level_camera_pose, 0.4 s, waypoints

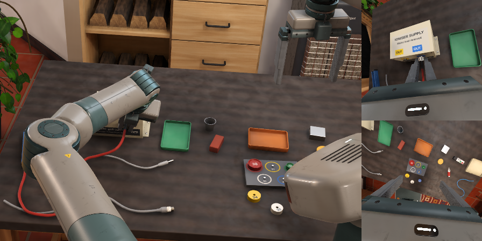R 334 702 1134, 0 100 0, 99 0 16, 128. L -106 956 1246, -19 84 51, 97 23 -1, 17. Camera 1015, 3 60 80, 100 -5 0
R583676533500600500599500516128 L473739562481584551597523499017

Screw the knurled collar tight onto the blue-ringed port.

L473739561439561551570571499008
